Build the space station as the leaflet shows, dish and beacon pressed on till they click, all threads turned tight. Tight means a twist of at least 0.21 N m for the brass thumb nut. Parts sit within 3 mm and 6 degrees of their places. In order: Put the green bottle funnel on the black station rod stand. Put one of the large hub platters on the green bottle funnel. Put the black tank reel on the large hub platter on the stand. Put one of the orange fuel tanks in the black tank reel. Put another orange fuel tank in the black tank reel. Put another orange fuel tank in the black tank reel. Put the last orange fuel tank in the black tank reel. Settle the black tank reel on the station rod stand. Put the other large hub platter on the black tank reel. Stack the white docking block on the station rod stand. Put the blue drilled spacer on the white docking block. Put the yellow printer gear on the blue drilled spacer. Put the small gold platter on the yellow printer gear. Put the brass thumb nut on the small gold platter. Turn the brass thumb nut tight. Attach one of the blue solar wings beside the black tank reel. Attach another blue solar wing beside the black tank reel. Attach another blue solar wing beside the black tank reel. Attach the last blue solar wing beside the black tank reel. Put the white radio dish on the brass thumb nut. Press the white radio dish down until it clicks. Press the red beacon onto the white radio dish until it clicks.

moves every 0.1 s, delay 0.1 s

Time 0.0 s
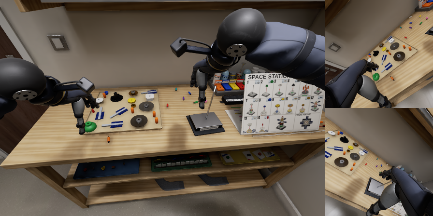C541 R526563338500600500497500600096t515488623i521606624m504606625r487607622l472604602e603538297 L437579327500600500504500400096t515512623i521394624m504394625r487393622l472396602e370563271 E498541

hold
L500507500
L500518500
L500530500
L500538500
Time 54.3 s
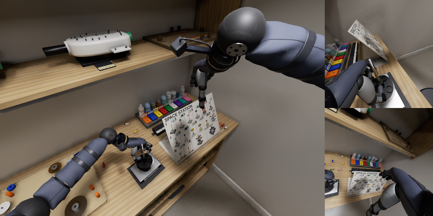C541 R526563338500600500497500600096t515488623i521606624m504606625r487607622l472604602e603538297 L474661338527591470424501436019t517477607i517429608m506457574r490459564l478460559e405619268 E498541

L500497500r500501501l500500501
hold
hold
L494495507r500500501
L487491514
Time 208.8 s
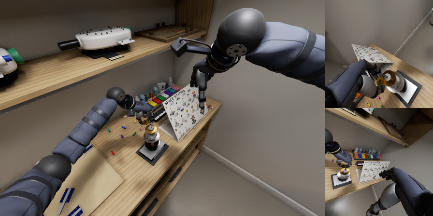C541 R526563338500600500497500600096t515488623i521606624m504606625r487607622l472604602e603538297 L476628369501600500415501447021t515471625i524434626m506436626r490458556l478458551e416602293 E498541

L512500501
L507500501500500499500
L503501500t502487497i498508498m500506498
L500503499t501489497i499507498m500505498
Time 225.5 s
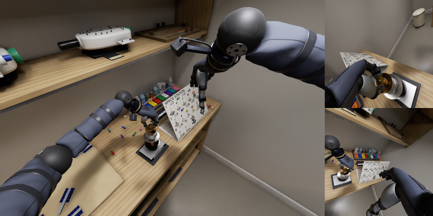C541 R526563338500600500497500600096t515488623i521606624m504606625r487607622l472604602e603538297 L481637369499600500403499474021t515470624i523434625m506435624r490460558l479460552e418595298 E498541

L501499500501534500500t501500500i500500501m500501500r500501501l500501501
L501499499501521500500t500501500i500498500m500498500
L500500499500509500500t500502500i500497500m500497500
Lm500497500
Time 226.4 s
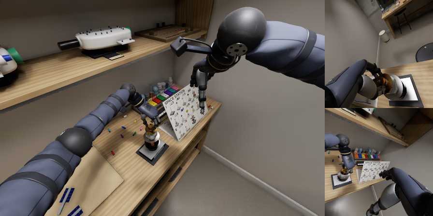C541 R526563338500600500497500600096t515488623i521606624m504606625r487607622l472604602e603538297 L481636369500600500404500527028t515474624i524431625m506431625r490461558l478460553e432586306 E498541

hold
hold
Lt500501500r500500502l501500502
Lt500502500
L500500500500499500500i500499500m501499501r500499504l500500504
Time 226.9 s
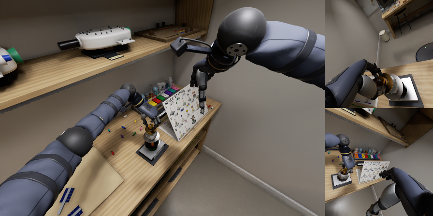C541 R526563338500600500497500600096t515488623i521606624m504606625r487607622l472604602e603538297 L481637369500600500404500526028t515474624i524431625m506431625r491461559l479460554e433586306 E498541

L500499500500490500500r500499504
L500499500500479501500t500501500r500500503l500500503
L499499500500467501500r500500502
L499499499501457500500r500500502l500500502
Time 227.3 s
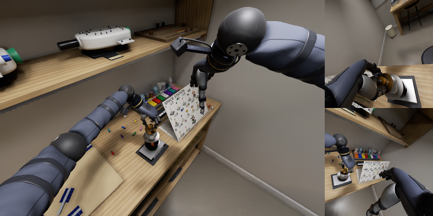C541 R526563338500600500497500600096t515488623i521606624m504606625r487607622l472604602e603538297 L481636369499600499400499505031t515476624i524430625m507430626r491460564l478461557e427589304 E498541

L499500499501453499500
L501500499500452499500r499500502e474514482
L502499499499452499500l501500501
L502499499500452499500
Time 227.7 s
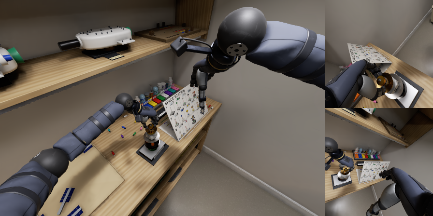C541 R526563338500600500497500600096t515488623i521606624m504606625r487607622l472604602e604538297 L481637369499600500420499440031t515476624i524430625m507430626r490460566l478461559e414598296 E498541

L501500500500452500500
L501500500500452500500
L500500501500451500500
L500500501500451500500
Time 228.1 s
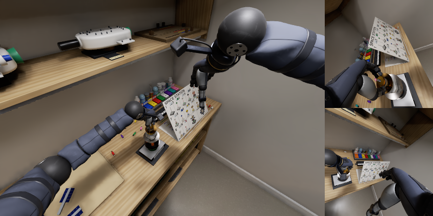C541 R526563338500600500497500600096t515488623i521606624m504606625r487607622l472604602e603538297 L482637369500600500478500402031t515476624i524430625m507430626r490460566l479461560e416603292 E498541

L501500500499451500500
L501500500499453501500t500496500i500504500m500505500
L500500500499461501500i500505500
L500500499499473501500t500496500i500505500
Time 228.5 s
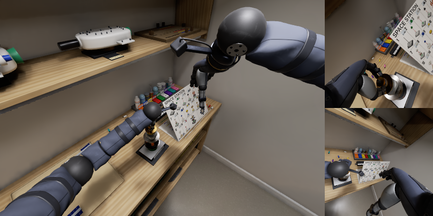C541 R526563338500600500497500600096t515488623i521606624m504606625r487607622l472604602e603538297 L482636369501600500546500411028t515475624i524432625m507432626r490460566l479461560e431607294 E498541

L500500499499495501500i500501499m500502499
L500501500500516501500t502490498i499503499m499505498r500499498l500500498e485499499
L500501500500532500500t502484496i499507498m499508497r500500497
L499500499500543500500t502484495l501500497
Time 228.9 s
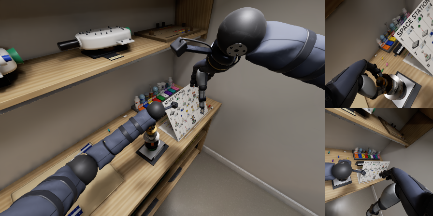C541 R526563338500600500496500600096t515488623i521606624m504606625r487607622l472604602e603538297 L482637369500600500544500410023t515473624i523435625m506435625r490460565l479460559e434606295 E498541

L500500500500548500500t501483495i499507498m500507497r500500497
L500500500500548500500t500483495i499508498m500508497r500500497l501499498
L500500500500548500500l500500498
L500500500500549500500t499484495r500500497l500500498
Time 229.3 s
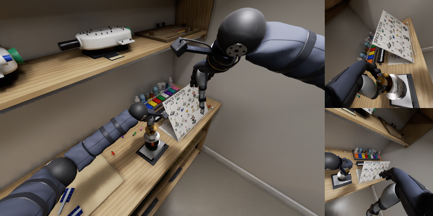C541 R526563338500600500497500600096t515488623i521606624m504606625r487607622l472604602e604538297 L482637369499600500485499401021t517471624i524435625m505435625r490460562l479460556e419605292 E498541

L500500500499549499500
L500500501499548499500r500499497l500499498
L500500501500548499500
L500500501500548499500
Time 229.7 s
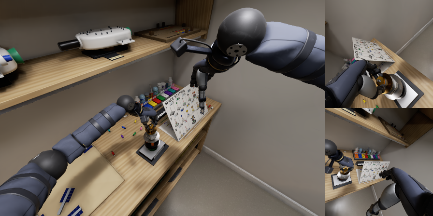C541 R526563338500600500497500600096t515488623i521606624m504606625r487607622l472604602e604538297 L482637369499600499418499442021t516472624i524435625m505435625r490460559l478460553e413599295 E498541

L500500501500549500500t498484495r500499498l500499498
L501500501500547500500t499488496i499506498m501505498
L501500500500539499500t499496499i500502499m500502499r499500500l501500500
L501499500500526500500t500501500i500499500m500499500r500501501l500501501
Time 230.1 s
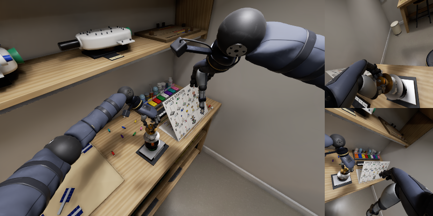C541 R526563338500600500497500600096t515488623i521606624m504606625r487607622l472604602e603538297 L482637369499600500400499508022t516472624i524435625m506435625r490459557l478458551e424591303 E498541

L501499500500505500500t500502500i500498500m499498500
L500500500499485500500t499502500i500497500m500496500l500500501
L499500500499468501500t499501500i500497500
L499500499500457501500m500498500e462520480
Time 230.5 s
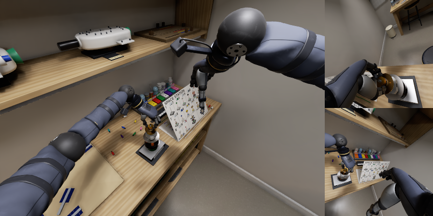C541 R526563338500600500497500600096t515488623i521606624m504606625r487607622l472604602e603538297 L482637369499600500400499506028t516475624i524432625m505432625r490460558l478459553e427589304 E498541

L499500498500454500500
L500500498500454499500
L502499500500454499500m500499500r500500502l500500502
L502500500500454499500t499501500i500499500m501499500l500500503
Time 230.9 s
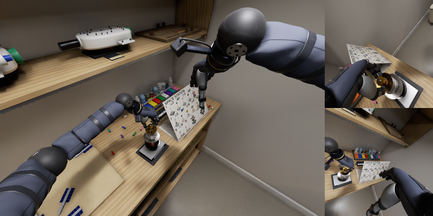C541 R526563338500600500496500600096t515488623i521606624m504606625r487607622l472604602e604538297 L482637369499600500419499442029t516476624i524431625m505431625r490460558l478459553e414596296 E498541

L501500500500453500500r500499504l501502505
L500500500500452500500r500500504l501502503
L501500500500452500500r500500504l501501503
L500500501500451500500r500501503
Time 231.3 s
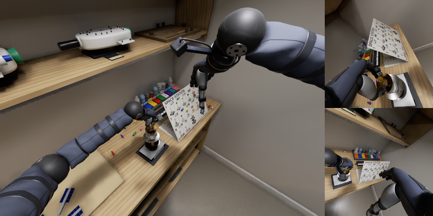C541 R526563338500600500497500600096t515488623i521606624m504606625r487607622l472604602e603538297 L482637369500600500475500403031t515476624i524430625m506430625r490460563l479461558e414602293 E498541

L500499501500451500500r500500502
L500500500499452500500t500498500i499501500m500502500r500500502l500500501
L500501499499459501500t500495500i499504500m500504500e537498509
L500501499499470501500m500504500
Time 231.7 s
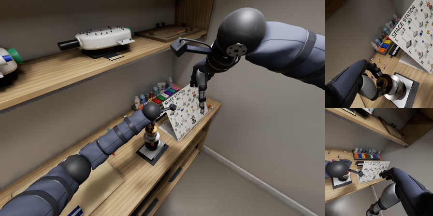C541 R526563338500600500497500600096t515488623i521606624m504606625r487607622l472604602e603538297 L482637369502600500543499410030t515476624i524431625m506431625r490460566l479461559e429605295 E498541

L499500500499490501500t500496500i500504500m500503500
L500500500499511501500t500498499i500499500m500501499
L499500499500530500500t501490497i500503499m500505498r500500498l500500498
L499500499500542500500t501483495i499506498m500508497r500500497l501500497
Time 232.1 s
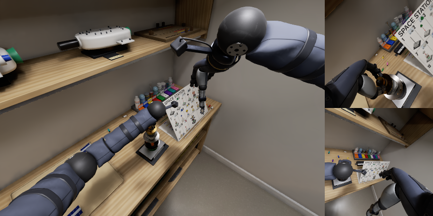C541 R526563338500600500496500600096t515488623i521606624m504606625r487607622l472604602e603537297 L482636369500600499547499412025t515473624i523434625m506433625r490460566l479461560e434604296 E498541

L499500500500547500500t501482495i499507498m500509497
L499500500500549500500t499483495i499506498r500500497l501499497e462490495
L499500501500549500500t499483495m500509497r500500497
L499500501500548499500l500500498
